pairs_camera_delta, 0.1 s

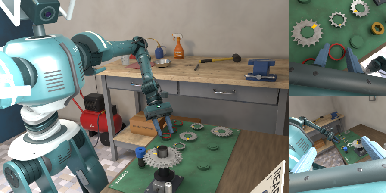R -285 -27 578, 74 -9 67, 67 26 -70, 110. L 86 147 1079, 30 89 -35, -93 20 -31, 39. Base. Camera 536, -7 -94 -33

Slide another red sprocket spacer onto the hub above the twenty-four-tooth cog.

R: position x=+0 y=+0 z=+0 | L: position x=-2 y=-17 z=-13 rotation rx=-0.1 ry=-0.3 rz=+0.1 grip=-8 | base forward=+0 left=+0 turn_left=+0.0
